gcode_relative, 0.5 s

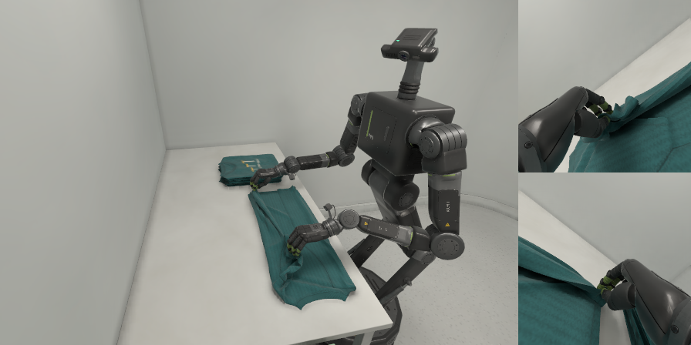R 495 -284 44, 52 0 -85, 85 0 52, 0, tips 12 49 120, 23 54 125, 3 58 125, -12 50 122, -27 52 109. L 439 176 65, 51 0 -86, -86 0 -51, 0, tips 15 -48 121, 28 -53 124, 4 -58 126, -12 -50 122, -28 -53 109. Base. Camera 704 867 784, -17 -86 -48, -98 19 0

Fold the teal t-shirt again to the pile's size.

T1 G91 G1 X-5.0 Y0.0 Z-8.5 A-0.1 B-2.0 C0.1 S0.1
T2 G91 G1 X-13.1 Y-0.3 Z-21.8 A-0.2 B-1.9 C0.0 S0.0
